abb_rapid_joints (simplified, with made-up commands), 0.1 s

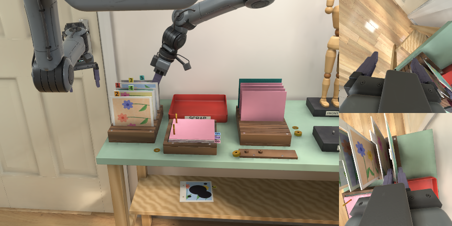R joints 62 14 -97 76 -48 -9 53, 449 64 134, 0 42 -91, 100 1 0, 16. L joints -2 3 8 103 16 -102 7, 410 333 147, 0 0 -100, 50 -87 0, 94. Torso joints 531. Base. Camera -773 -166 599, 90 13 -43, 12 -99 -4
T_ROB_R: MoveAbsJ [61.7,13.9,-96.6,76.3,-48.3,-9.5,53.0], v10, fine, tool0;
T_ROB_R: g_MoveTo 16.5;
T_ROB_L: MoveAbsJ [-2.2,2.8,7.8,103.1,15.6,-101.7,7.0], v10, fine, tool0;
T_ROB_L: g_MoveTo 94.0;
Set_torso [531.5];
Set_base [0.0,0.0,0.0];

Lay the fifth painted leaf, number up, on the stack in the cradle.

T_ROB_R: g_MoveTo 0.5;
